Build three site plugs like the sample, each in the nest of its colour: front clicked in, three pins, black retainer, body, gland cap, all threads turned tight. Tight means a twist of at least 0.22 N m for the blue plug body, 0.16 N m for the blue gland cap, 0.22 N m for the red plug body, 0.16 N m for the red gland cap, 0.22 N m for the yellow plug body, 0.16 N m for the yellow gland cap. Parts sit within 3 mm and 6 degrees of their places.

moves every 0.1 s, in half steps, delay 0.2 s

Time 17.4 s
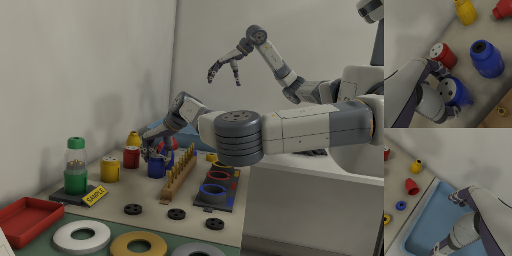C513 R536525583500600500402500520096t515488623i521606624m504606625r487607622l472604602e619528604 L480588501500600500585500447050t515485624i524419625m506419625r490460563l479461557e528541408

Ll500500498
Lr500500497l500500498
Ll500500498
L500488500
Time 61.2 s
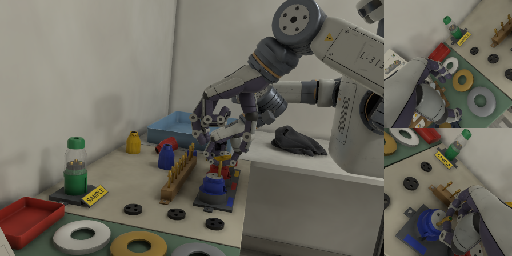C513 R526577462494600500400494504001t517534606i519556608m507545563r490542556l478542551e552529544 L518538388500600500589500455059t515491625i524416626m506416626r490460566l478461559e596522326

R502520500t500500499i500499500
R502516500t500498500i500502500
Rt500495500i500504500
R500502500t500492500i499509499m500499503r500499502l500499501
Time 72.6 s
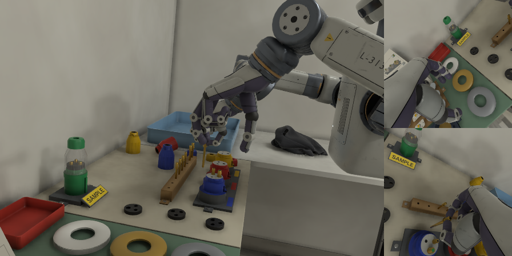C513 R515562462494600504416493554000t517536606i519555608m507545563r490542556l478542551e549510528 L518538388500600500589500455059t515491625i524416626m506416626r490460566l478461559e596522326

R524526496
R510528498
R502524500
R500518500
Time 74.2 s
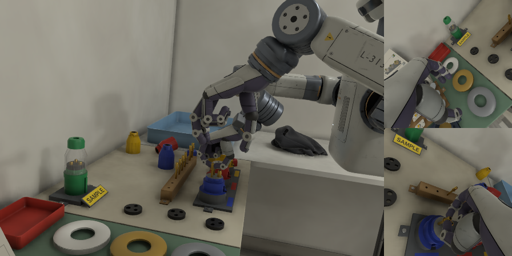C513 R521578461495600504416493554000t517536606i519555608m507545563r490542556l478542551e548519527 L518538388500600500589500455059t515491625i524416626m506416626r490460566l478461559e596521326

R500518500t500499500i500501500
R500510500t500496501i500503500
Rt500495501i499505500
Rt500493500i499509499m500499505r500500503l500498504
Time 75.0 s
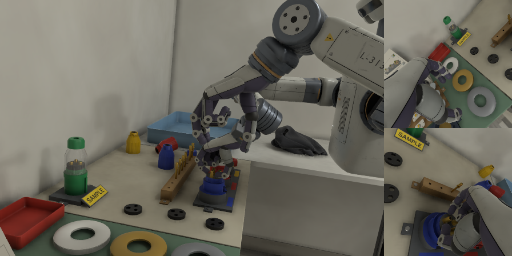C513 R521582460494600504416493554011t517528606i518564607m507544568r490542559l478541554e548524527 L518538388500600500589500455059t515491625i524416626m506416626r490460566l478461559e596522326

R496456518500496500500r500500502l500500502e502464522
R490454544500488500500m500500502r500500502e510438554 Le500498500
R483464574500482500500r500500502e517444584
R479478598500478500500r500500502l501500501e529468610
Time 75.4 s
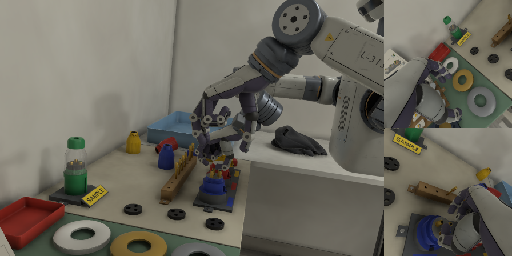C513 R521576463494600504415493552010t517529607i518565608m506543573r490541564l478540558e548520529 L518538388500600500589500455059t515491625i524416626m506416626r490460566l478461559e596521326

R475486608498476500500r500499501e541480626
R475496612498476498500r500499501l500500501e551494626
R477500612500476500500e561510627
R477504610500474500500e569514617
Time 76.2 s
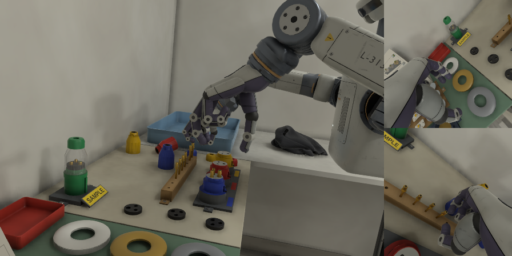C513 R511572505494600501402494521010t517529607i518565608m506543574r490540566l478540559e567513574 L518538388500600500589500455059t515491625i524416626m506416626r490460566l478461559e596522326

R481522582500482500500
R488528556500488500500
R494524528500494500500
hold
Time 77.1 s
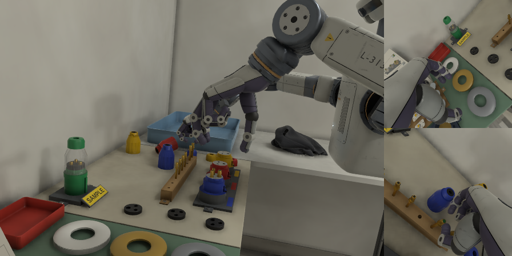C513 R507579526494600500400494505010t517529607i518565608m506543574r490540566l478540559e585518590 L518538388500600500589500455059t515491625i524416626m506416626r490460566l478461559e596522326

R498522500t500505500i500495500
R500526502
R500524502i500495500e496506496
R500516500t500502500i501495500
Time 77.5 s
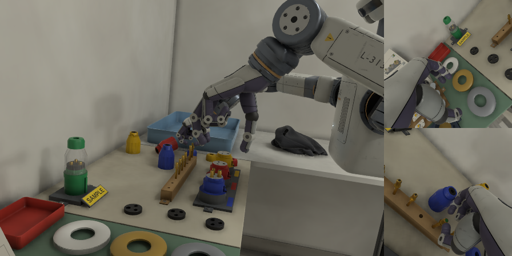C513 R507581526494600500400494504009t517530607i518564608m506543574r490540566l478540559e585519590 L518538388500600500589500455059t515491625i524416626m506416626r490460566l478461559e596522326

Ri501495500
Rt500501500i501495500
Rt500498499i500499499
Rt500501498i500498498m500500499r500500499
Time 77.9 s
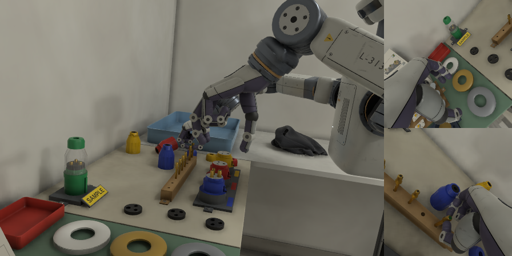C513 R506584526494600500400494504001t517534607i519558608m506543574r490540566l478540559e584520590 L518538388500600500589500455059t515491625i524416626m506416626r490460566l478461559e596523326

R500488500t501504497i501496497m500500497r500500497l501500497
R500468500t501505498
R502446496t501505498i501496498m500500497r500500497
R506436486i500495498m500500497r500500497l501501498
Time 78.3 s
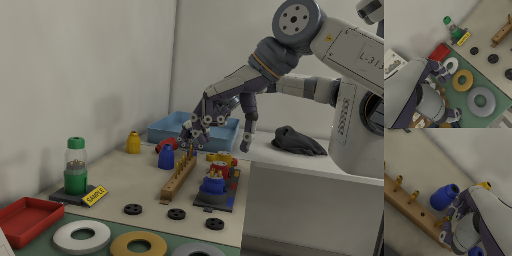C513 R506583526494600500400494504001t518534605i519556607m506544572r490540564l479540558e584520590 L518538388500600500589500455059t515491625i524416626m506416626r490460566l478461559e596523326

R514434466m500500497r500500497l500500498e488462488
R527438438t500505498m500500497r500500497l500500498
R537446416m500500497r500500497l500500498
R543456408
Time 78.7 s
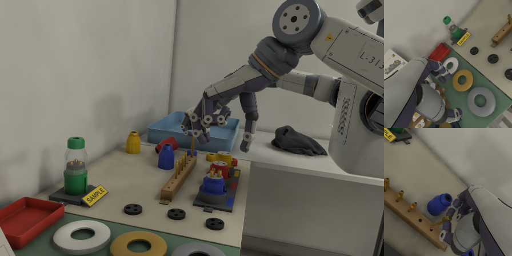C513 R509570521493600500400493504000t518535606i519556608m506544569r490540561l479540555e584514590 L518538388500600500589500455059t515491625i524416626m506416626r490460566l478461559e596522326

R543464408m500500497r500501497l500501498
R541470412e450468444
R535482424
R524498446m500501498r499501499l500501499
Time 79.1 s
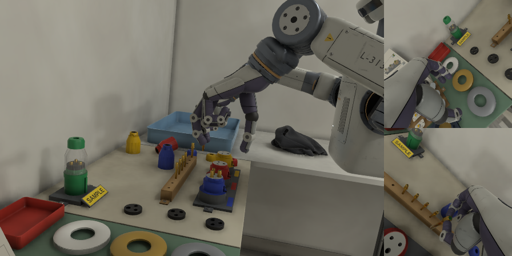C513 R517561503493600500400493504000t518535606i519556608m506544565r490540558l479541553e576508582 L518538388500600500589500455059t515491625i524416626m506416626r490460566l478461559e596522326

R514508470
hold
Rr500502499
hold
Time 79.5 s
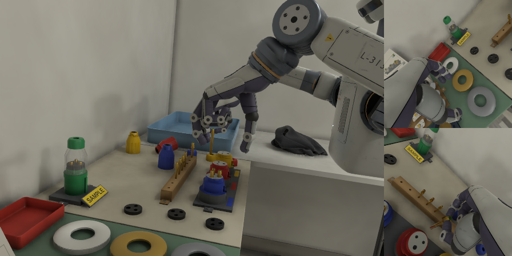C513 R522561493493600500400493504001t518535606i519556608m506545563r490541557l478542551e569505574 L518538388500600500589500455059t515491625i524416626m506416626r490460566l478461559e596522326

hold
R518500494
R538502490
R550504488
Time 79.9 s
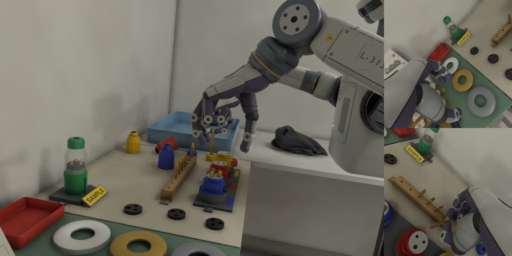C513 R522561493493600500400493504001t518535606i519556608m506545563r490543556l478542551e569505574 L518538388500600500589500455059t515491625i524416626m506416626r490460566l478461559e596522326

R548506488
R534516490
R518526494e494506494
R506526498
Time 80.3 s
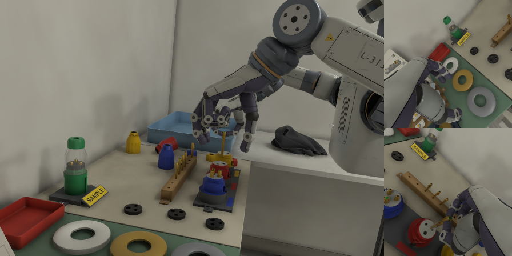C513 R530561491493600500400493504001t518535606i519556608m506545563r490543556l478542551e568506573 L518538388500600500589500455059t515491625i524416626m506416626r490460566l478461559e596522326

R502520500
R500516500
R500514500
hold
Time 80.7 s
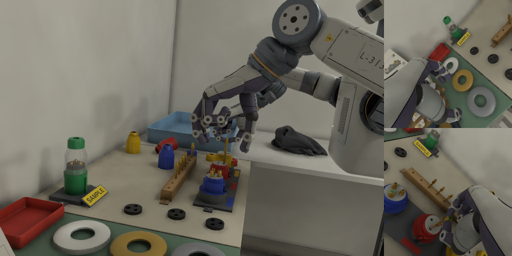C513 R533566490493600500400493504001t518535606i519556608m506545563r490543556l478542551e567507572 L518538388500600500589500455059t515491625i524416626m506416626r490460566l478461559e596522326

R500504502
hold
R500500500
hold
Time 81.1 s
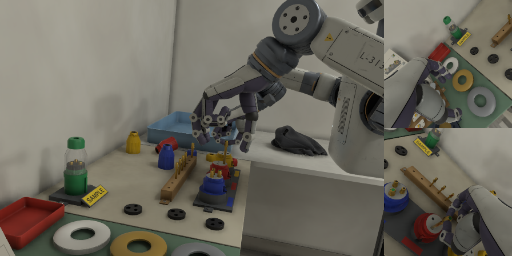C513 R533568491493600500400493504001t518535606i519556608m506545563r490543556l478542551e567509572 L518538388500600500589500455059t515491625i524416626m506416626r490460566l478461559e596522326

R500508500
R500526502
R500542502
R500548502
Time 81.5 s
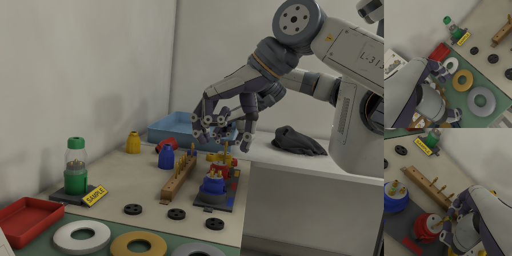C513 R533569491493600500400493504001t517535606i519556608m506545563r490543556l478542551e567509572 L518538388500600500589500455059t515491625i524416626m506416626r490460566l478461559e596522326

R500546502
R502536500e496518498
R502526500t500502499i500497499e496508494
R500520500t500499500i500499500
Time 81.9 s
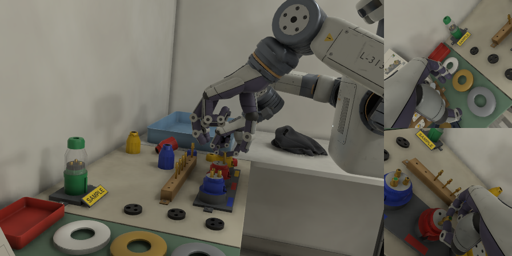C513 R532578491493600500400493504001t518535606i519556608m506545563r490543556l478542551e566515572 L518538388500600500589500455059t515491625i524416626m506416626r490460566l478461559e596522326

R500516500t500498500i500502500
Rt500496500i500504500
Rt500493500i499509499m500499503r500499502l500499501
Rm500499506r500497503l500500503
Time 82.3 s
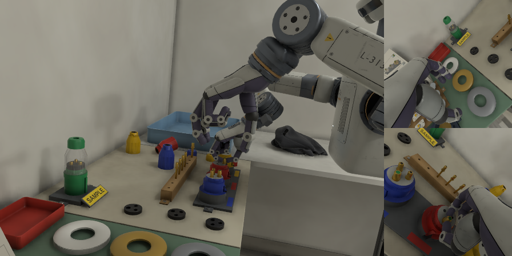C513 R533582491493600500400493504003t517533606i518557608m506545563r490543556l478542551e565517572 L518538388500600500589500455059t515491625i524416626m506416626r490460566l478461559e596522326

Rt500498500i499505500r500499505l500499504
R500496500t500502500i500500501m500500506r500499503
R498478500i500499500m500500506r500500502l501498504
R490460500i500499500r500501504
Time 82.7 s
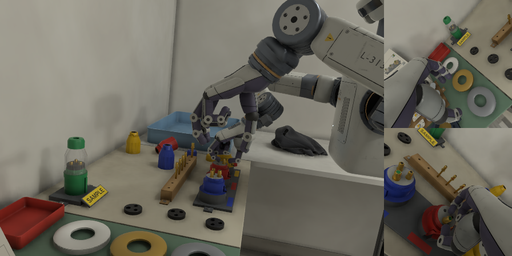C513 R533582491493600500400493504012t517527606i518565607m506544568r490541559l478541554e565517572 L518538388500600500589500455059t515491625i524416626m506416626r490460566l478461559e596522326

R464456498500498500500r500500504l501499503
R436468495500496498500
R408486495500494498500m500500501l500500502e492486486
R392500493500492500500r500499501
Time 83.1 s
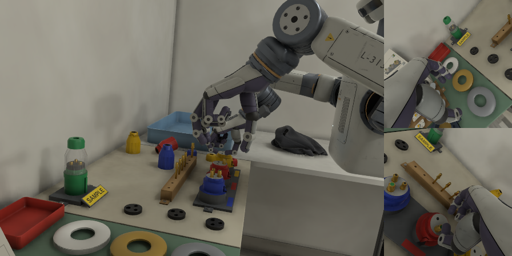C513 R528575491493600500400493503009t517530606i518564608m506543573r490541564l479539558e566514572 L518538388500600500589500455059t515491625i524416626m506416626r490460566l478461559e596522326

R388512493500492502500r500499501
R398518493500492500500
R424524495r500500501
R452524498500498502500e488514484
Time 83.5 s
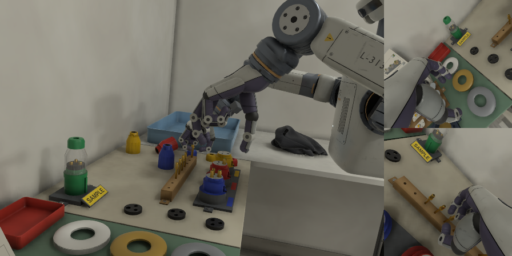C513 R507576489494600500400494498009t517530606i518564608m506543574r490540565l478539560e563513568 L518538388500600500589500455059t515491625i524416626m506416626r490460566l478461559e596522326

R478518500e494508492
Re498498496
R500502500
hold
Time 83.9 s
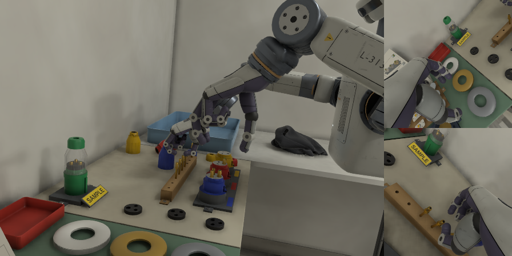C513 R498579489494600500400494496009t517530606i518564608m506543574r490540566l478539560e561516564 L518538388500600500589500455059t515491625i524416626m506416626r490460566l478461559e596522326

hold
R500512500500498500500
R500524500t500505500i500495500
R500528502
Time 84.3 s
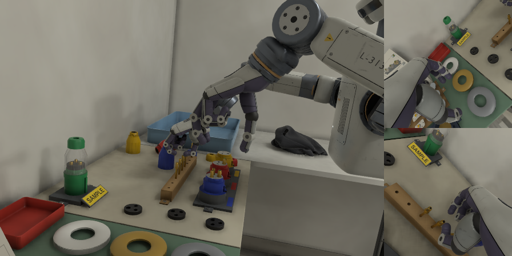C513 R498580489494600500400494496009t517530606i518564608m506543574r490540566l478539560e561516564 L518538388500600500589500455059t515491625i524416626m506416626r490460566l478461559e596522326

R500524500i501495500
R500516500i501495500
Ri501495500
Rt500501500i500495500
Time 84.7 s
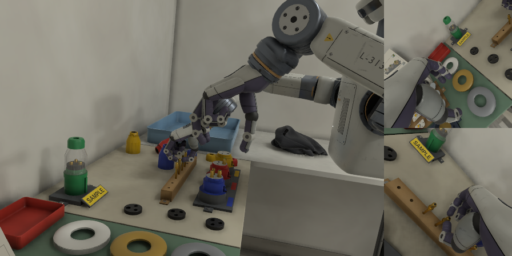C513 R498585489494600500400494495002t517534606i518559608m506543574r490540566l478539560e560519564 L518538388500600500589500455059t515491625i524416626m506416626r490460566l478461559e596522326

hold
Rt500500499i500498498m500500499r500500499
R500488500t501503498i501497497m500500497r500500497l501500497
R500468500t501504498i501496497
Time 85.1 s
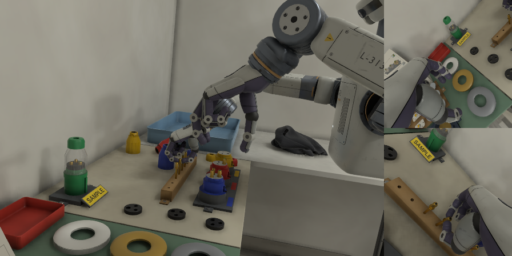C513 R498585489494600500400494495000t517535606i519556609m506543574r490540566l478539560e560519564 L518538388500600500589500455059t515491625i524416626m506416626r490460566l478461559e596522326

R506446502t501506498i501495498m500500497r500500497
R516434504m500500497r500500497l501500497e512460514
R536432510m500500497r500500497e520456524
R564434519m500500497r500500497e532458538
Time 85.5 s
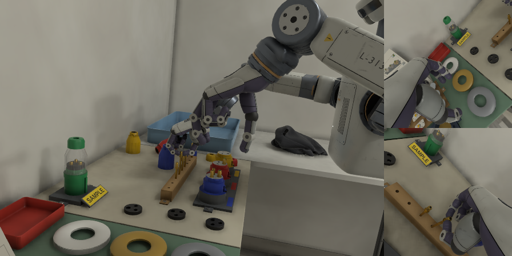C513 R499578489494600500400494495000t518535606i519555608m506543571r490540563l479539557e561516565 L518538388500600500589500455059t515491625i524416626m506416626r490460566l478461559e596522326

R582442525m500500497r500500497l500500498e540464546
R586450527e542466544
R574464523m500500497r500501497l500500498
R554484516
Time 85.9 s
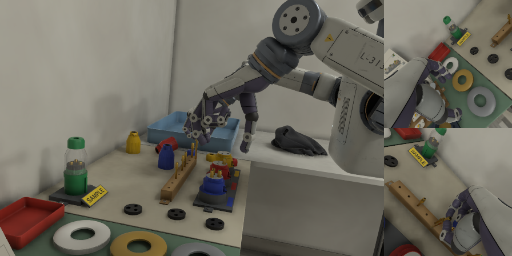C513 R512565493493600500400493495000t518535606i519555608m506543567r491540559l479539554e567508572 L518538388500600500589500455059t515491625i524416626m506416626r490460566l478461559e596522326

R532498508
Rm500501498r499501499l500501499
hold
hold
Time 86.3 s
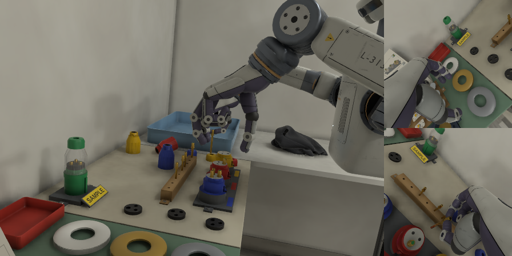C513 R522561496494600500400494496000t518535606i519555608m507543565r491541557l479539552e572505577 L518538388500600500589500455059t515491625i524416626m506416626r490460566l478461559e596522326

R520502496m500501499r500502499l500501499
R538504494
R536514494
R522524496
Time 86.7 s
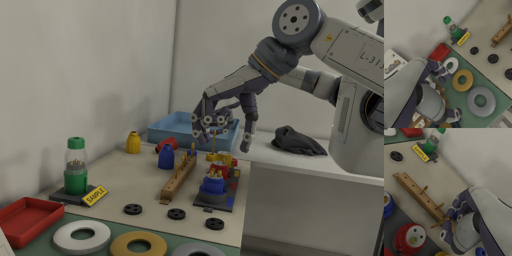C513 R524562495494600500400494495000t518535606i519555608m507545563r490542556l478541551e572505577 L518538388500600500589500455059t515491625i524416626m506416626r490460566l478461559e596522326

R510530498
R502526498
R500520498e496506498
R500516500e498500498
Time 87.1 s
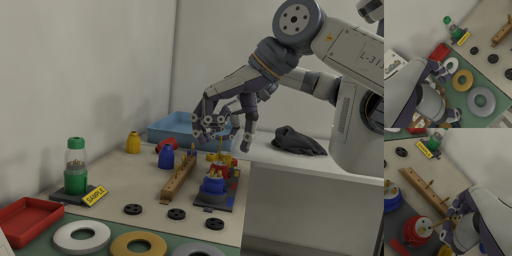C513 R528566495494600500400494496000t518535606i519555608m506545562r490543556l478541551e572507578 L518538388500600500589500455059t515491625i524416626m506416626r490460566l478461559e596522326

Re500502500
hold
R500500500
hold
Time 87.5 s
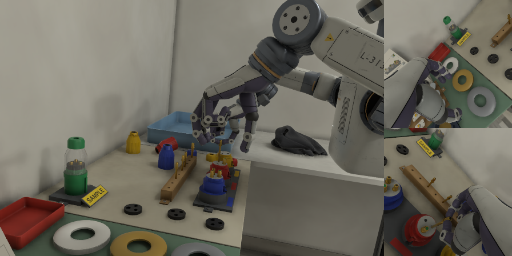C513 R528569495494600500400494495000t518535606i519555608m506545562r490543556l478541551e571508577 L518538388500600500589500455059t515491625i524416626m506416626r490460566l478461559e596522326

hold
R500518500
R500534500
R500546498
R500544498
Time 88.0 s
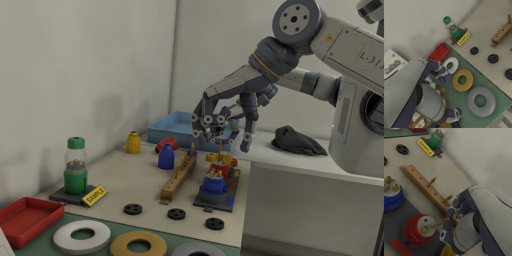C513 R528570495494600500400494495000t518535606i519555608m506545562r490543556l478541551e571509577 L518538388500600500589500455059t515491625i524416626m506416626r490460566l478461559e596522326

R502538500
R502528500t500504498i500496498e498514502
R500520500t500501499i500499499e498508500
R500518500t500499500i500501500e498508500
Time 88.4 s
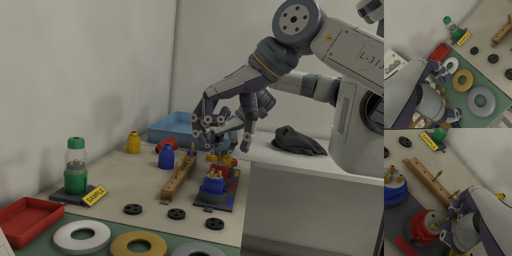C513 R528579495494600500400494495000t518535606i519555608m506545562r490543556l478541551e570515577 L518538388500600500589500455059t515491625i524416626m506416626r490460566l478461559e596522326

Rt500496501i500503500e498506498
R500504500t500495501i499505500
Rt500492500i499509499m500499505r500498504l500500503
Rt500498500i499507500m500498507r500499504l500499503
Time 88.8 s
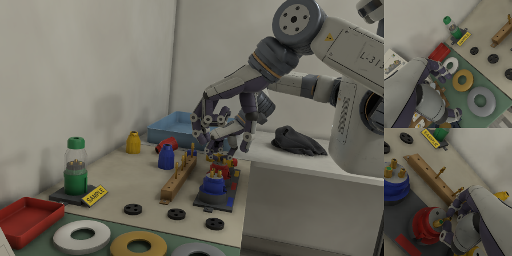C513 R529582495494600500400494495002t517534606i519556608m507545562r490543556l478541551e569517576 L518538388500600500589500455059t515491625i524416626m506416626r490460566l478461559e596522326

Rm500499508r500498507l501498506
R500490500i500501500m500500506l500499504
R498472500m500500505r500500504l500500503
R488460496498506500500r500500502l500500502
